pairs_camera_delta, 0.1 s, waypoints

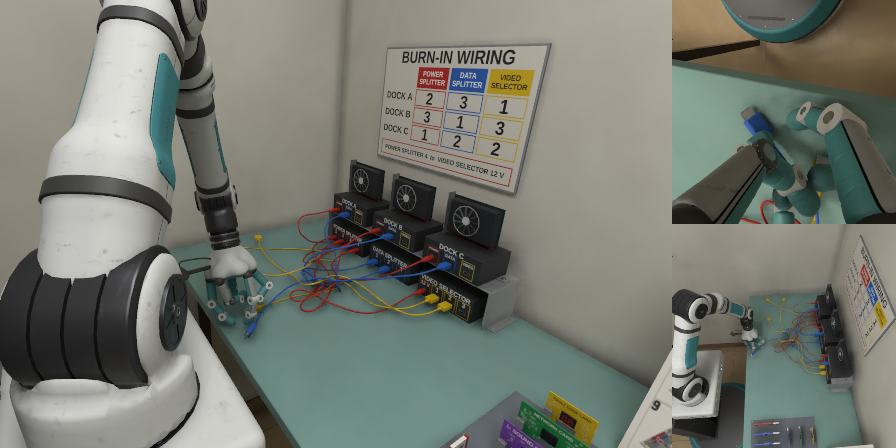R -199 193 798, 17 98 8, 27 -12 95, 39, tips 0 28 99, 17 -6 147, 16 22 108, -16 22 108, -17 -6 147. Base. Camera 1305, 6 -93 -36

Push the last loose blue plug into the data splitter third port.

position x=+12 y=+3 z=-2 rotation rx=+0.0 ry=-0.1 rz=+0.1 grip=-1 thumb thumb_x=+0 thumb_y=-1 thumb_z=+0 index index_x=+0 index_y=+0 index_z=+0 middle middle_x=+0 middle_y=+0 middle_z=+0 ring ring_x=+0 ring_y=+0 ring_z=+0 little little_x=+0 little_y=+0 little_z=+0 | base forward=+0 left=+0 turn_left=+0.0
